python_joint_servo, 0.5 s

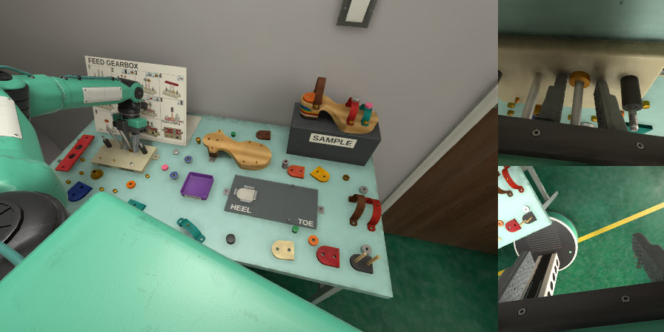R joints 148 61 -121 98 -62 108 -146, 495 -414 522, 0 0 -100, 0 -100 0, 110. L joints 81 71 -114 63 101 -87 -5, 432 689 36, -47 -4 -88, 8 -100 0, 31. Torso joints 679. Base. Head 27 52. Camera 120 34 663, 55 28 -79, 46 -89 0
right.servo_j([2.575, 1.066, -2.106, 1.702, -1.077, 1.879, -2.556])
right.gripper.move(0.110)
left.servo_j([1.405, 1.235, -1.994, 1.108, 1.758, -1.518, -0.084])
left.gripper.move(0.031)
torso.move(0.679)
base.move(0.000, 0.000, 0.000)
head.move(0.473, 0.907)

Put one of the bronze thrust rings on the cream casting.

right.servo_j([2.577, 1.069, -2.106, 1.704, -1.077, 1.881, -2.556])
left.servo_j([1.463, 1.280, -1.970, 1.165, 1.721, -1.584, -0.062])
base.move(0.000, 0.000, 0.001)
head.move(0.472, 0.907)
